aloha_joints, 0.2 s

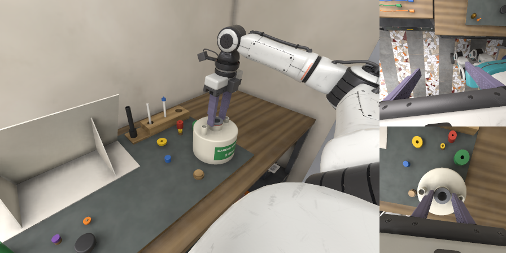R joints 130 89 -118 94 90 -98 11, 388 -551 157, 9 -1 -100, -12 -99 0, 52. L joints 20 121 26 117 -39 112 -141, 230 340 371, 0 0 -100, 0 -100 0, 128. Torso joints 377. Base. Head -51 35. Camera 124 -69 503, 51 -64 -57, -78 -62 0
[0.346, 2.108, 0.453, 2.037, -0.673, 1.950, -2.456, 1.00, 2.274, 1.557, -2.052, 1.634, 1.576, -1.706, 0.194, 0.41, 0.377, 0.000, 0.000, 0.000, -0.899, 0.611]

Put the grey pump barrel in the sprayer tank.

[0.347, 2.108, 0.453, 2.038, -0.672, 1.950, -2.456, 1.00, 2.275, 1.558, -2.051, 1.638, 1.573, -1.708, 0.195, 0.48, 0.377, 0.000, 0.000, 0.000, -0.899, 0.611]
